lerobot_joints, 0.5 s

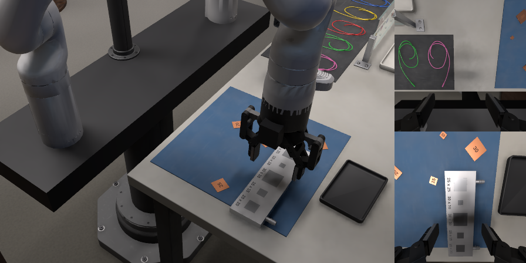R joints 13 35 3 96 -2 49 -99, 529 -232 56, 0 0 -100, 100 1 0, 75. L joints 27 18 -11 106 4 57 140, 373 103 145, 0 0 -100, 0 -100 0, 85. Camera 711 -723 604, -42 59 -69, 82 58 0
{"right_j1.pos": 13.5, "right_j2.pos": 34.7, "right_j3.pos": 2.7, "right_j4.pos": 95.8, "right_j5.pos": -2.0, "right_j6.pos": 49.5, "right_j7.pos": -99.4, "right_grip.pos": 87, "left_j1.pos": 27.1, "left_j2.pos": 17.7, "left_j3.pos": -11.3, "left_j4.pos": 105.7, "left_j5.pos": 4.1, "left_j6.pos": 57.0, "left_j7.pos": 139.9, "left_grip.pos": 100}

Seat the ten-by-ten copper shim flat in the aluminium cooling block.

{"right_j1.pos": 27.1, "right_j2.pos": 36.4, "right_j3.pos": 9.9, "right_j4.pos": 92.4, "right_j5.pos": -1.7, "right_j6.pos": 54.3, "right_j7.pos": -122.6, "right_grip.pos": 41, "left_j1.pos": 27.1, "left_j2.pos": 17.7, "left_j3.pos": -11.3, "left_j4.pos": 105.7, "left_j5.pos": 4.1, "left_j6.pos": 57.0, "left_j7.pos": 139.9, "left_grip.pos": 100}
